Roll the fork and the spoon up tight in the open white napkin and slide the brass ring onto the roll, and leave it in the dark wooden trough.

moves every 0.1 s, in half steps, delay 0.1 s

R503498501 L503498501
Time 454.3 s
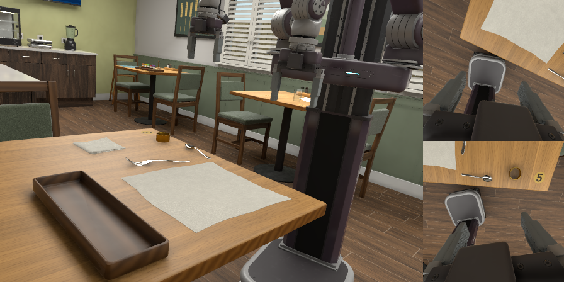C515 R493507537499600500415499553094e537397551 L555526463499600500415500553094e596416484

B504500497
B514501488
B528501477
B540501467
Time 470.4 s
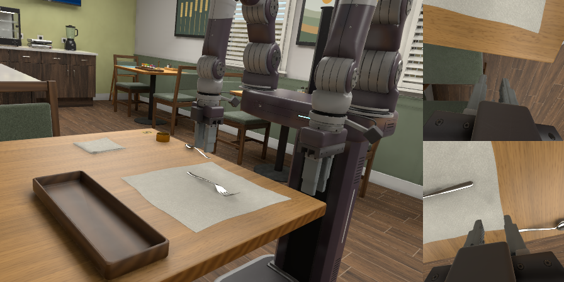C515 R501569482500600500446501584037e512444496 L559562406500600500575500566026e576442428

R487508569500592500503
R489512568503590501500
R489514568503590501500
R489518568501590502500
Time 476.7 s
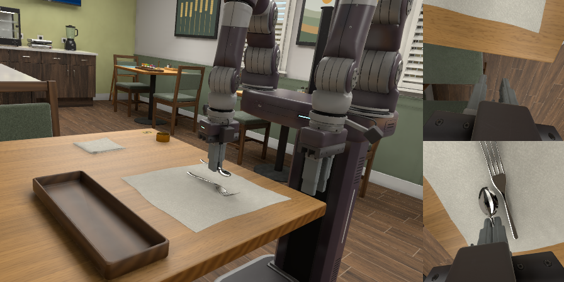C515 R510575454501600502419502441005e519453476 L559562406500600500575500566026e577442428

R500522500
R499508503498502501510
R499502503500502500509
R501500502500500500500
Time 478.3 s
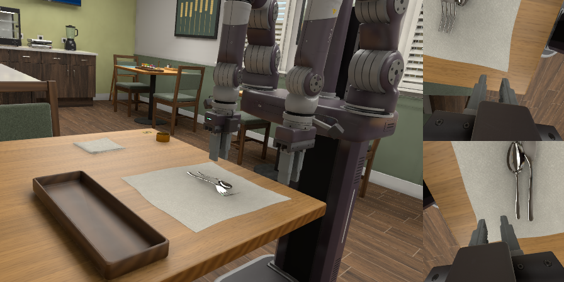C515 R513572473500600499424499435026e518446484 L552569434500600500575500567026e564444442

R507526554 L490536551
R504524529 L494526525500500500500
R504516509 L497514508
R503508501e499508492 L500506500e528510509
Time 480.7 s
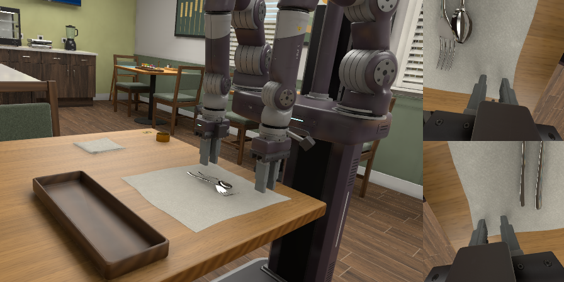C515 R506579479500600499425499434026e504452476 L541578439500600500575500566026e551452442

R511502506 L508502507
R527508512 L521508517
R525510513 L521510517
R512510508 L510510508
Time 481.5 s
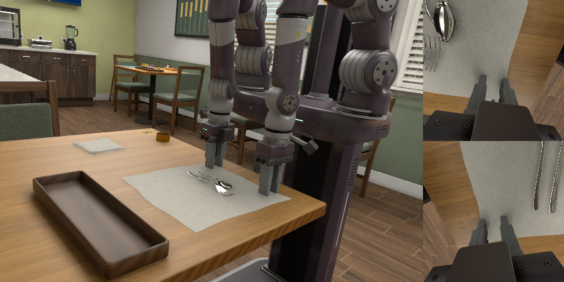C515 R510582481500600499425500434026e506455473 L544581442500600500575500566026e550455444

R503504501
R501504502500500500494 L501504502500500500494
hold
R500502500
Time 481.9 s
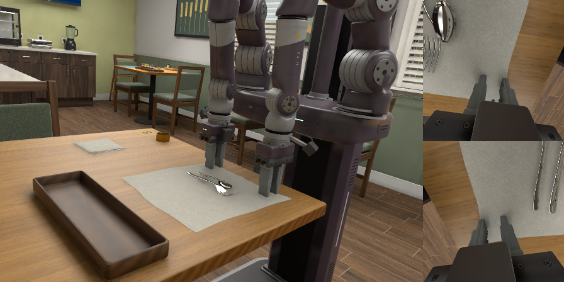C515 R510582481500600499425499434021e506456473 L544582442500600500575500566026e550455444

hold
R500504500500500500493 L502502499500500500493
hold
R500502500500500500487 L500502500500500500487
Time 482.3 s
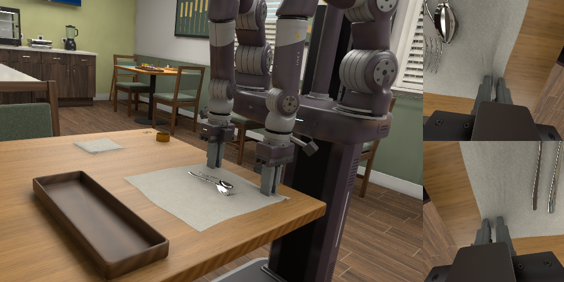C515 R510582481500600500425500434013e506456473 L544582442500600500575500566013e550455444

L500504500
hold
hold
hold
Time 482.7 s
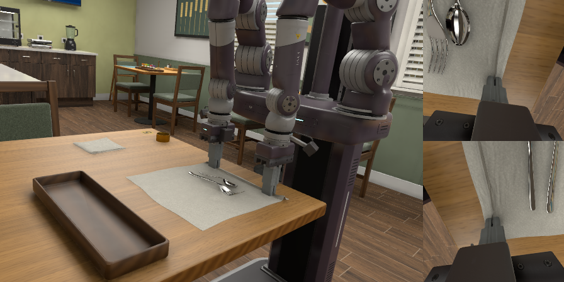C515 R510582481500600499425500434001e506456473 L544582442500600500575500566002e550455444

hold
hold
Re498502496 Le527506507
hold
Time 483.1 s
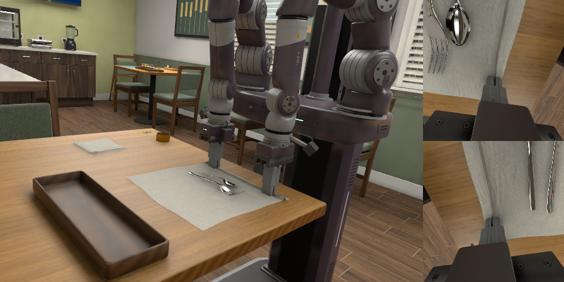C515 R510582481500600499425500434001e506456473 L544582442500600500575500566002e550455444

hold
hold
hold
hold
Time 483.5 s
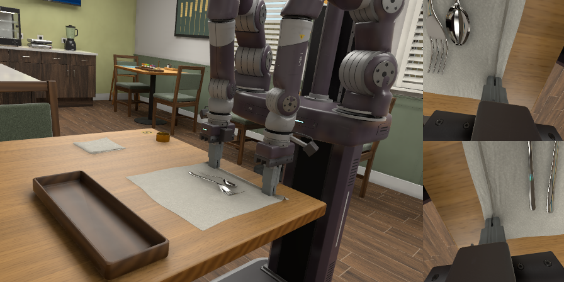C515 R510582481500600500425500434001e506456472 L544582442500600500575500566002e554456445

hold
hold
hold
hold
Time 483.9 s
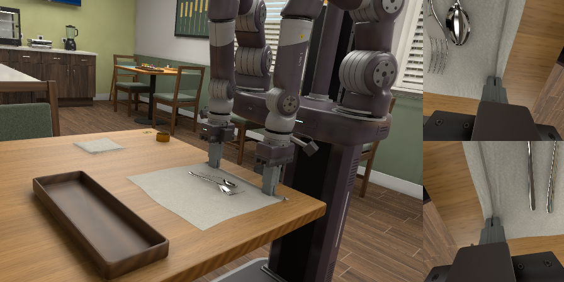C515 R510582481500600500425500434001e506456472 L544582442500600500575500566002e554456445

hold
hold
hold
hold
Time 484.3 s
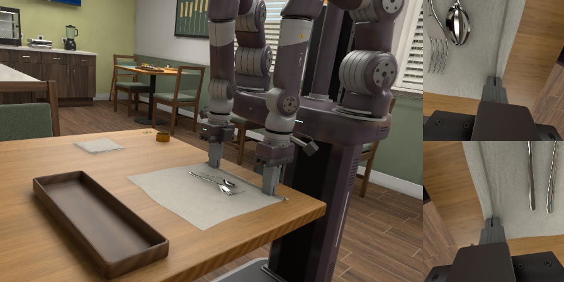C515 R510582481500600500425500434001e506456472 L544582442500600500575500566002e554456445

hold
hold
hold
hold
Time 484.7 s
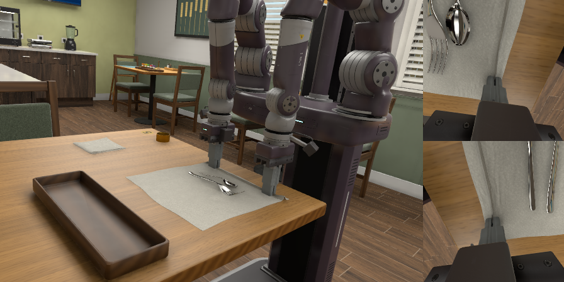C515 R510582481500600499425500434001e506456472 L544582442500600500575500566002e554456445

hold
hold
hold
hold
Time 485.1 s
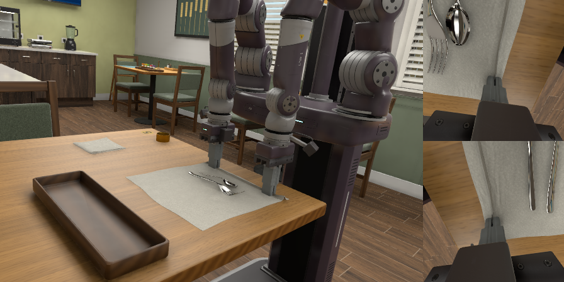C515 R510582481500600499425500434001e506456472 L544582442500600500575500566002e554456445

hold
hold
hold
hold
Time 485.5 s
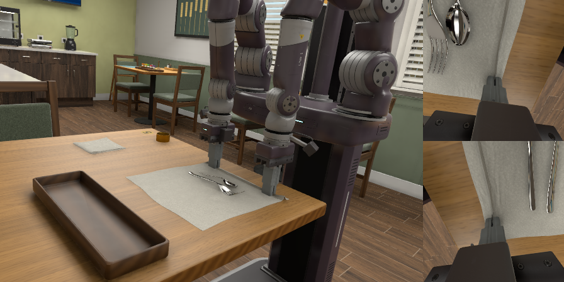C515 R510582481500600499425500434001e506456472 L544582442500600500575500566002e554456445

hold
hold
hold
hold
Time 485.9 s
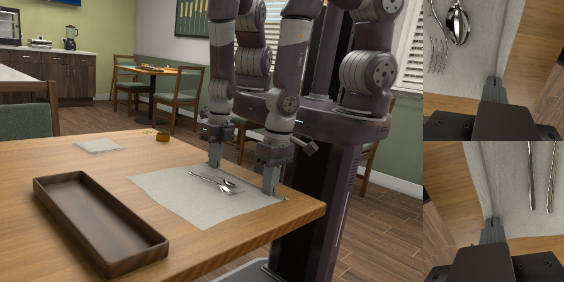C515 R510582481500600499425500434001e506456472 L544582442500600500575500566002e554456445

hold
hold
hold
hold
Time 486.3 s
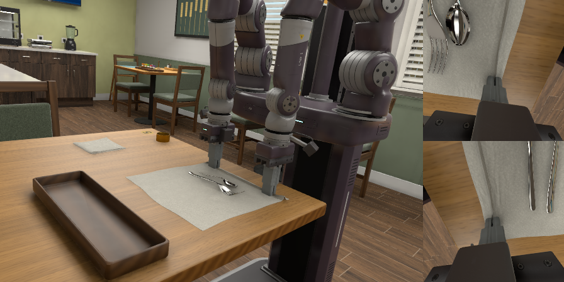C515 R510582481500600500425500434001e506456472 L544582442500600500575500566002e554456445

hold
hold
hold
hold
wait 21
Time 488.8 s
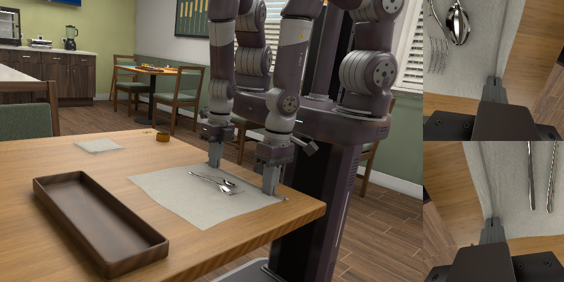C515 R510582481500600499425500434001e506456473 L544582442500600500575500566002e554456445

hold
hold
hold
hold
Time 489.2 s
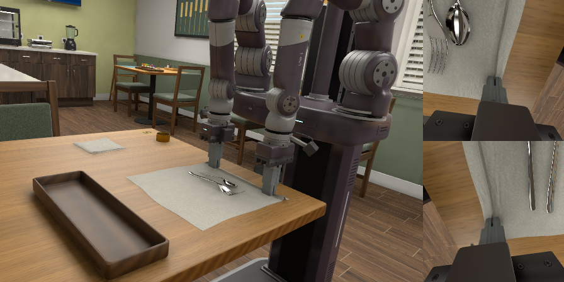C515 R510582481500600499425500434001e506456473 L544582442500600500575500566002e554456445

hold
hold
hold
hold
